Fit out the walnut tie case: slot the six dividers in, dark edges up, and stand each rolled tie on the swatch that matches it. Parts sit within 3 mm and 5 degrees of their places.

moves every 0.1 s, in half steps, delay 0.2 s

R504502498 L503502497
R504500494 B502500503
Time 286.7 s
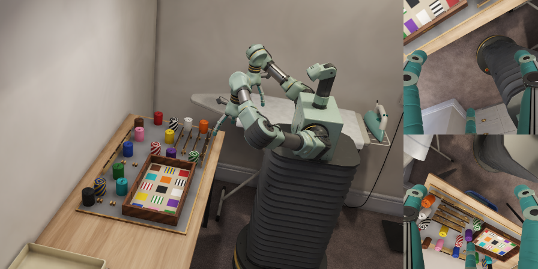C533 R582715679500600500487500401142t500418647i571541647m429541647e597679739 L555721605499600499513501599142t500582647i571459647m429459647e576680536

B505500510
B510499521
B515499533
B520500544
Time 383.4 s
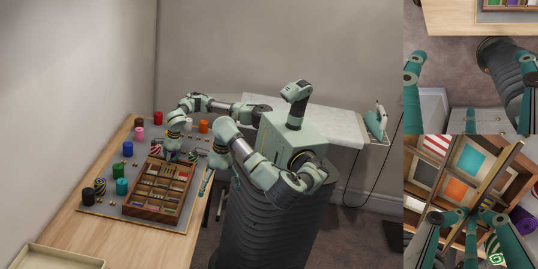C533 R489776613493600500519502598000t500489646i504504646m495504644e514728679 L535721514500600499467501594142t500582647i571459647m429459647e581680464

R500508500498500490500
R498508501498500492500
R498506501499500494500
hold
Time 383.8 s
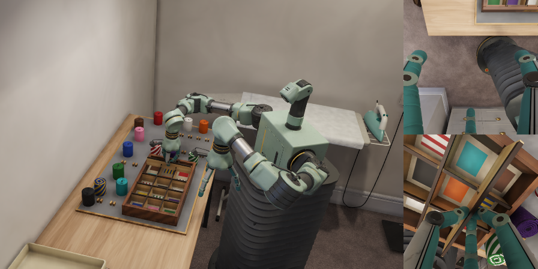C533 R488778613498600498519502598000t500489646i504504646m495504644e514729679 L535721514500600499467501594142t500582647i571459647m429459647e581680464

hold
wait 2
R503502501
R503506501
R503510501
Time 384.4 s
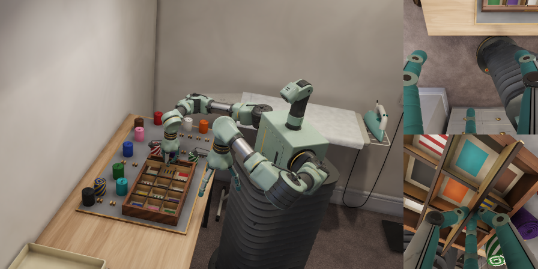C533 R488778613500600498519502598000t500489646i504504646m495504645e514729678 L535721514500600499467501594142t500582647i571459647m429459647e581680464

R502510499
R502510499
R502510499
R503510501
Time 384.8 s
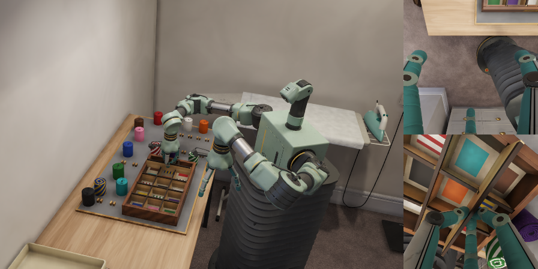C533 R488780613500600498519502598000t500489646i504504646m495504645e515730678 L535721514500600499467501594142t500582647i571459647m429459647e581680464

R503512501
R503512501
R502512499
R502510499
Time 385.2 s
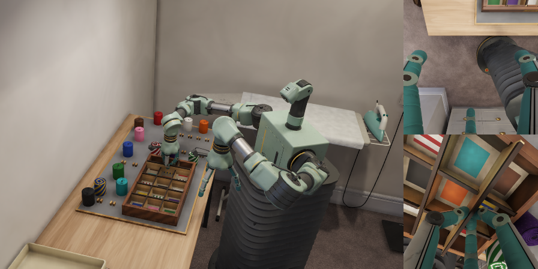C533 R488782613500600498519502598000t500489646i504504646m495504645e515732678 L535721514500600499467501594142t500582647i571459647m429459647e581680464

R502510499
R503510501
R503510501
R503510501
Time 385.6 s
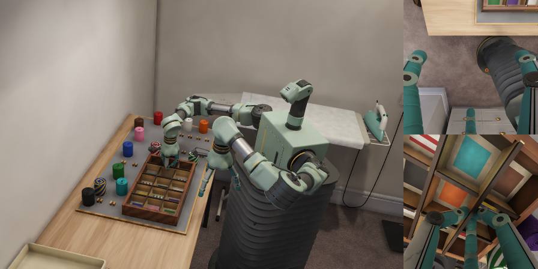C533 R488785613500600498519502598000t500489646i504504646m495504645e515733678 L535721514500600499467501594142t500582647i571459647m429459647e581680464

R502510499
hold
hold
R503502501
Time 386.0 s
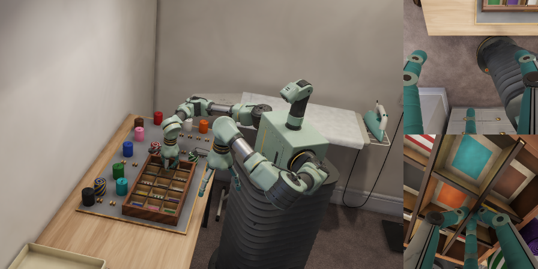C533 R488787613500600498519502598000t500489646i504504646m495504645e515734678 L535721514500600499467501594142t500582647i571459647m429459647e581680464

hold
hold
R502498499
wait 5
Rm528482473
Ri472481471
Rt500519488i480486481m520487482
R503500501t500506497i495495496m504496496
R503502501t500499500i504500500m496500500
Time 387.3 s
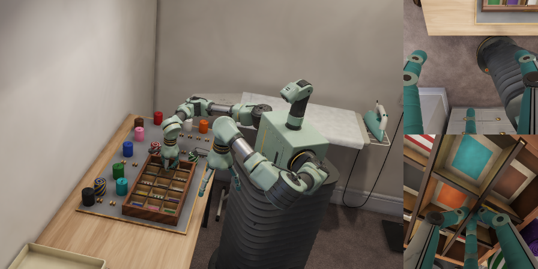C533 R488787613500600498519502598000t500489646i504504646m495504644e515734678 L535721514500600499467501594142t500582647i571459647m429459647e581680464

Rt500498500i505501500m495501500
R503498501t500497499i506501500m494501500
R503486501t500496500i506502501m494502501
R503472503t500486500i516508501m486507502
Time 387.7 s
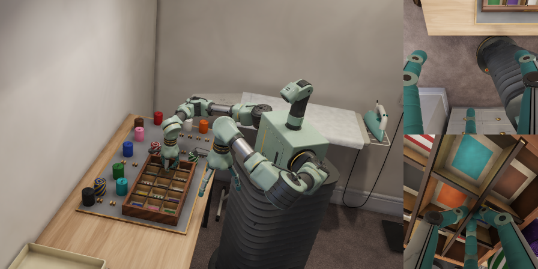C533 R488787613500600498519502598005t500487646i507505646m492505644e515734678 L535721514500600499467501594142t500582647i571459647m429459647e581680464

R505458511t500479501i526514501m477513502
R511450524t500477500i533518499m470517500
R521448545502500499500t500486500i520511499m483510500
R529454568i512506500m492504501
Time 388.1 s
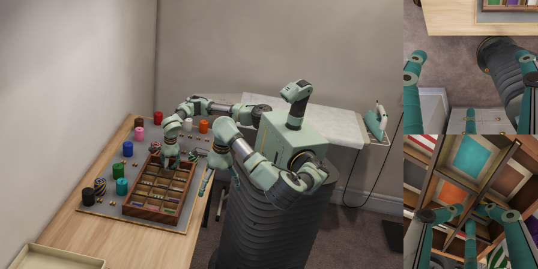C533 R488784613500600498519502598033t500474647i520512646m479511646e515732679 L535721514500600499467501594142t500582647i571459647m429459647e581680464

R540466596i499499501m501499501
R546478613502502499500i496498501
R551484626m502499500
R553488630i497499500
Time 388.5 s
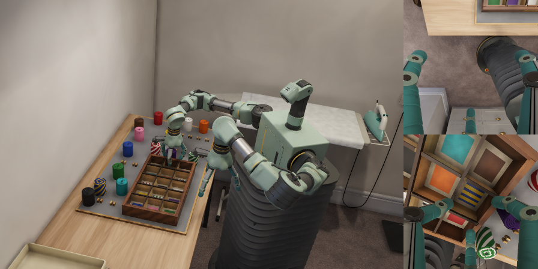C533 R492777623500600499519501598069t500460647i540522646m463521647e520727688 L535721514500600499467501594142t500582647i571459647m429459647e581680464

R553488630502502499500i498499500m501500500
R555490629
R555488629
R555488629501502502500
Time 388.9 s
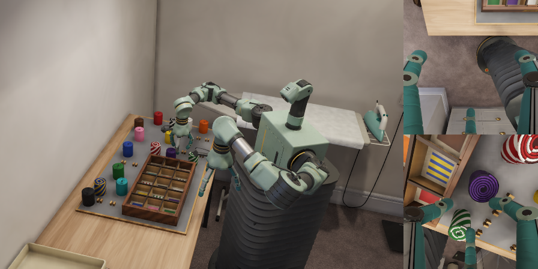C533 R500775645500600500520500598065t500460647i536520646m465520647e536723705 L535721514500600499467501594142t500582647i571459647m429459647e581680464

R553488630
R555490629500502500500
R553490630502502499500
R553488630
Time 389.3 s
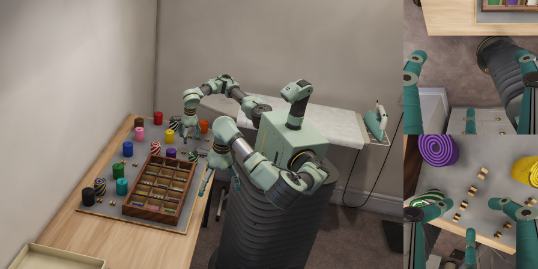C533 R509773667500600500521500598064t500460647i535520646m465520647e557716719 L535721514500600499467501594142t500582647i571459647m429459647e581680464

R552488628502502499500
R555488629500502500500e610464515
R555490629500502500500e601472509
R552488628
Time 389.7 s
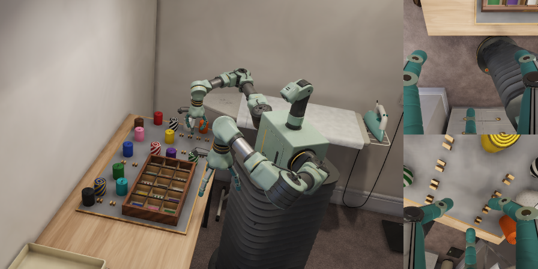C533 R518772689500600500522500598064t500460647i535520646m465520647e578708725 L535721514500600499467501594142t500582647i571459647m429459647e581680464

R548492619500502500500
R544498605
R535504581
R526508556
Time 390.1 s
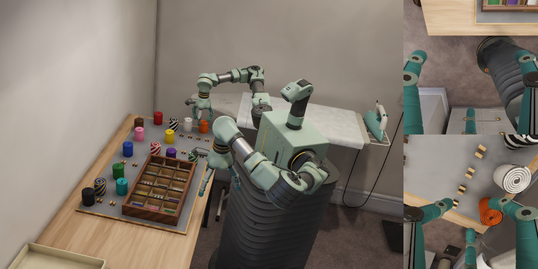C533 R526771710500600500523500597064t500460647i535520646m465520647e595703726 L535721514500600499467501594142t500582647i571459647m429459647e581680464

R515508533
R509506514
hold
hold
